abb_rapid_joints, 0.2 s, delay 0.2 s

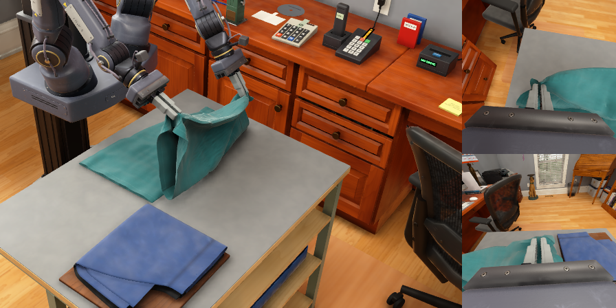R joints -28 17 -41 121 -11 -23 -1, 564 -281 282, 91 -3 -42, -4 -100 0, 8. L joints -42 43 -28 99 -38 17 52, 585 54 181, 59 -2 -81, -4 -100 0, 4. Torso joints 448. Base. Camera 1320 -1353 1189, -37 69 -62, 86 51 6
T_ROB_R: MoveAbsJ [-28.5,17.0,-40.6,120.9,-10.9,-22.6,-1.5], vmax, fine, tool0;
T_ROB_R: g_MoveTo 7.5;
T_ROB_L: MoveAbsJ [-41.9,43.1,-27.5,98.7,-38.5,17.2,51.7], vmax, fine, tool0;
T_ROB_L: g_MoveTo 4.4;
Set_torso [447.9];
Set_base [0.0,0.0,0.0];

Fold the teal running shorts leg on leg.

T_ROB_R: MoveAbsJ [-28.6,16.9,-40.7,120.9,-10.8,-22.5,-1.6], vmax, fine, tool0;
T_ROB_R: g_MoveTo 5.3;
T_ROB_L: MoveAbsJ [-41.9,43.2,-27.5,98.7,-38.5,17.2,51.7], vmax, fine, tool0;
T_ROB_L: g_MoveTo 0.0;
